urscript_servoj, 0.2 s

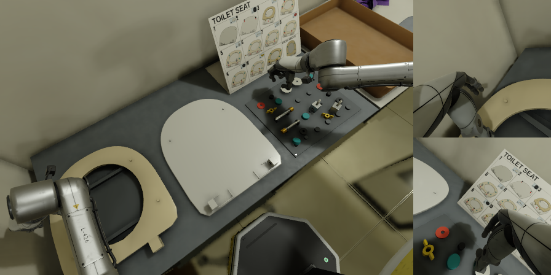R joints 24 54 -51 104 23 -49 52, 622 -309 57, 3 0 -100, 99 17 3, 15, tips 16 29 123, 17 73 124, 7 47 80, -11 44 72. L joints 22 36 -8 73 2 -80 73, 636 595 68, 0 0 -100, -38 -92 0, 87, tips 10 1 134, 26 -103 135, 7 -103 135, -11 -43 72. Torso joints 844. Base. Camera 295 226 711, 40 -22 -89, -56 -83 -4
servoj([0.4159, 0.9505, -0.8933, 1.8088, 0.3943, -0.8510, 0.9044]) # right
rq_move(218) # right
set_thumb([0.016, 0.029, 0.123]) # right
set_index([0.017, 0.073, 0.124]) # right
set_middle([0.007, 0.047, 0.080]) # right
set_ring([-0.011, 0.044, 0.072]) # right
servoj([0.3829, 0.6203, -0.1463, 1.2696, 0.0371, -1.3971, 1.2758]) # left
rq_move(40) # left
set_thumb([0.010, 0.001, 0.134]) # left
set_index([0.026, -0.103, 0.135]) # left
set_middle([0.007, -0.103, 0.135]) # left
set_ring([-0.011, -0.043, 0.072]) # left
set_torso([0.844])
set_base([0.000, 0.000, 0.0000])

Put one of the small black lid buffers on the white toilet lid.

servoj([0.4404, 0.9804, -0.9280, 1.8076, 0.4613, -0.7810, 0.8135]) # right
rq_move(217) # right
rq_move(41) # left
set_thumb([0.010, 0.000, 0.134]) # left
set_index([0.026, -0.103, 0.136]) # left
set_middle([0.006, -0.103, 0.135]) # left
set_ring([-0.011, -0.044, 0.072]) # left
